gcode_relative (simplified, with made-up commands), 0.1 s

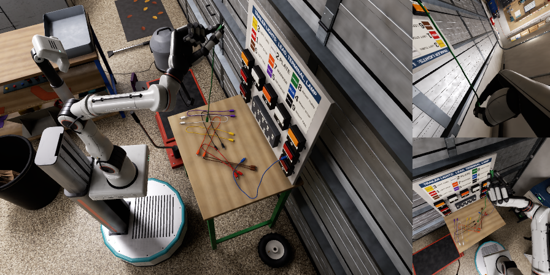R 594 119 909, 87 26 42, -28 96 -1, 0, tips 22 52 176, 23 81 178, 10 64 89, -14 61 79, -31 60 73. Base. Camera 557 -707 1564, -2 53 -85, 100 -5 -5

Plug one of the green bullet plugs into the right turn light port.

G4 P0
